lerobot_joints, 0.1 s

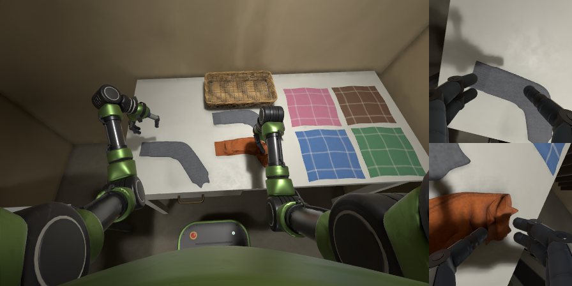R joints 2 7 95 5 -95 143, 461 -271 857, -44 -31 -85, -69 -49 53, 35, tips 0 -27 145, 12 26 146, -12 26 146. L joints 15 20 89 42 -104 102, 583 280 927, 0 0 -100, 25 -97 0, 65, tips 0 42 146, 12 -40 147, -12 -40 147. Torso joints 677. Base. Head -3 62. Camera 98 -3 1663, 47 -2 -88, -5 -100 0
{"right_j1.pos": 2.2, "right_j2.pos": 7.2, "right_j3.pos": 94.6, "right_j4.pos": 4.8, "right_j5.pos": -95.4, "right_j6.pos": 143.3, "right_grip.pos": 28, "right_thumb_x.pos": 0.0, "right_thumb_y.pos": -26.9, "right_thumb_z.pos": 145.4, "right_index_x.pos": 11.5, "right_index_y.pos": 25.7, "right_index_z.pos": 146.2, "right_middle_x.pos": -11.5, "right_middle_y.pos": 25.6, "right_middle_z.pos": 146.4, "left_j1.pos": 14.9, "left_j2.pos": 19.8, "left_j3.pos": 88.7, "left_j4.pos": 41.7, "left_j5.pos": -104.0, "left_j6.pos": 101.7, "left_grip.pos": 52, "left_thumb_x.pos": 0.0, "left_thumb_y.pos": 41.7, "left_thumb_z.pos": 145.7, "left_index_x.pos": 11.5, "left_index_y.pos": -40.3, "left_index_z.pos": 147.0, "left_middle_x.pos": -11.5, "left_middle_y.pos": -40.4, "left_middle_z.pos": 146.7, "t1.pos": 676.8, "forward.pos": 0.0, "left.pos": 0.0, "turn_left.pos": 0.0, "pan.pos": -3.0, "tilt.pos": 62.0}

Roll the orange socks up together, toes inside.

{"right_j1.pos": 4.0, "right_j2.pos": 4.5, "right_j3.pos": 100.0, "right_j4.pos": 8.1, "right_j5.pos": -93.8, "right_j6.pos": 142.0, "right_grip.pos": 34, "right_thumb_x.pos": 0.0, "right_thumb_y.pos": -30.4, "right_thumb_z.pos": 145.4, "right_index_x.pos": 11.5, "right_index_y.pos": 29.2, "right_index_z.pos": 146.2, "right_middle_x.pos": -11.5, "right_middle_y.pos": 29.1, "right_middle_z.pos": 146.4, "left_j1.pos": 14.9, "left_j2.pos": 19.8, "left_j3.pos": 88.7, "left_j4.pos": 41.7, "left_j5.pos": -104.0, "left_j6.pos": 101.7, "left_grip.pos": 52, "left_thumb_x.pos": 0.0, "left_thumb_y.pos": 42.0, "left_thumb_z.pos": 145.7, "left_index_x.pos": 11.5, "left_index_y.pos": -40.7, "left_index_z.pos": 147.0, "left_middle_x.pos": -11.5, "left_middle_y.pos": -40.5, "left_middle_z.pos": 146.7, "t1.pos": 676.8, "forward.pos": 0.0, "left.pos": 0.0, "turn_left.pos": 0.0, "pan.pos": -3.0, "tilt.pos": 62.0}
